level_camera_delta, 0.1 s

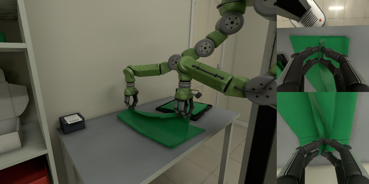R -59 359 998, 0 100 0, -82 0 -58, 0, tips 18 -5 146, 18 9 146, -18 -1 144, -18 -18 145. L 222 305 700, 0 100 -1, -82 -1 -57, 1, tips 18 0 145, 18 -16 146, -18 -19 146, -18 -3 144. Base. Camera 1232, -1 24 97, 100 2 0

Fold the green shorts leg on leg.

R507507505500500500500t500524485i500466478m500471478r500531484 L516518511501500499499t500477484i500538478m500536481r500470478 B500500500
